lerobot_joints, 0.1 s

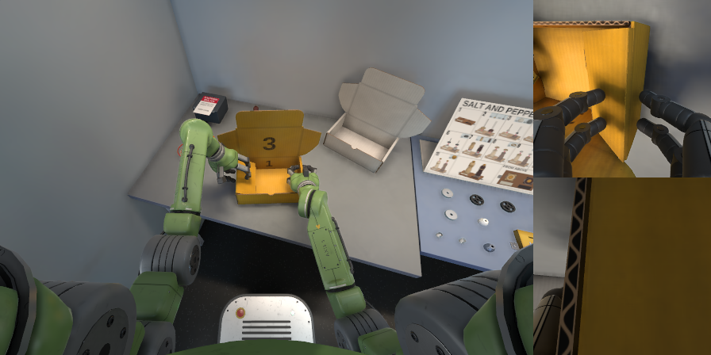R joints -14 -22 27 95 150 56 93, 573 -124 44, 82 1 -57, -1 100 -1, 5, tips 17 -13 145, 18 8 142, -18 7 143, -18 -13 144. L joints -2 -9 63 52 61 -120 -40, 546 97 70, 13 -35 -93, -2 94 -35, 36, tips 18 26 146, 18 -27 147, -18 -26 147, -18 26 147. Torso joints 700. Base. Head 0 57. Camera 97 0 734, 55 0 -84, 0 -100 0
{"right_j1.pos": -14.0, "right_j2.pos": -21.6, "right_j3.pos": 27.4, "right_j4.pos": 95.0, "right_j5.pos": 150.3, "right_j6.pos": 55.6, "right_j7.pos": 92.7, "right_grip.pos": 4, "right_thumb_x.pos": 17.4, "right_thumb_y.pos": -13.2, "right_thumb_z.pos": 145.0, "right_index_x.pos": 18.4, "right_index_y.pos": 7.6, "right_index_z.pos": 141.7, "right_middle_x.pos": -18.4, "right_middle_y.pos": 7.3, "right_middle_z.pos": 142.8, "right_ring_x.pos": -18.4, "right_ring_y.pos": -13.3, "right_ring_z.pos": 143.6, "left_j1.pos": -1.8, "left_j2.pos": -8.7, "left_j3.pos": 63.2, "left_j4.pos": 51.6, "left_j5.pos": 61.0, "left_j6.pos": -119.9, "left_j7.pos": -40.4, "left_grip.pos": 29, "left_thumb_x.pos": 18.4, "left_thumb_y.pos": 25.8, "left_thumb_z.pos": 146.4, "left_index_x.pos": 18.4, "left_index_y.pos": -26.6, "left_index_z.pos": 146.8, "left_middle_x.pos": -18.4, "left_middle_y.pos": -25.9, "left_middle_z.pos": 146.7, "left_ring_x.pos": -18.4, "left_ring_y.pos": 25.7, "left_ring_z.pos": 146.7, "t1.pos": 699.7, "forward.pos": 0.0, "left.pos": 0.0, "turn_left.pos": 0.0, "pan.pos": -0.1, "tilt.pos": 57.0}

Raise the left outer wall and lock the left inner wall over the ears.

{"right_j1.pos": -13.9, "right_j2.pos": -21.1, "right_j3.pos": 25.7, "right_j4.pos": 93.6, "right_j5.pos": 151.2, "right_j6.pos": 52.3, "right_j7.pos": 94.6, "right_grip.pos": 0, "right_thumb_x.pos": 18.4, "right_thumb_y.pos": -2.0, "right_thumb_z.pos": 140.4, "right_index_x.pos": 18.4, "right_index_y.pos": 3.8, "right_index_z.pos": 140.4, "right_middle_x.pos": -18.4, "right_middle_y.pos": -3.4, "right_middle_z.pos": 138.0, "right_ring_x.pos": -18.4, "right_ring_y.pos": -2.5, "right_ring_z.pos": 139.8, "left_j1.pos": -6.3, "left_j2.pos": -12.4, "left_j3.pos": 61.7, "left_j4.pos": 58.7, "left_j5.pos": 48.9, "left_j6.pos": -113.9, "left_j7.pos": -41.3, "left_grip.pos": 29, "left_thumb_x.pos": 18.4, "left_thumb_y.pos": 25.9, "left_thumb_z.pos": 146.4, "left_index_x.pos": 18.4, "left_index_y.pos": -26.5, "left_index_z.pos": 147.8, "left_middle_x.pos": -18.4, "left_middle_y.pos": -26.1, "left_middle_z.pos": 146.7, "left_ring_x.pos": -18.4, "left_ring_y.pos": 25.9, "left_ring_z.pos": 146.6, "t1.pos": 698.7, "forward.pos": -0.1, "left.pos": 0.0, "turn_left.pos": 0.0, "pan.pos": -0.1, "tilt.pos": 57.0}
